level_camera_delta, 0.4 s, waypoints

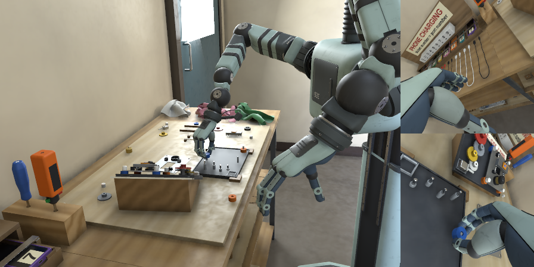R -8 483 1102, 2 100 3, -74 3 -67, 15, tips 13 25 104, 20 52 105, 5 51 105, -8 36 47. L 133 314 505, 1 100 2, 99 -1 12, 81, tips 13 10 103, 18 -89 104, 3 -89 105, -11 -90 102. Base. Camera 527, -2 35 94, 100 6 0

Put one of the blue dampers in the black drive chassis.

R500508501500500499486t500511497i500495499m500495498r500499501 L500500501498501501500 B500500500
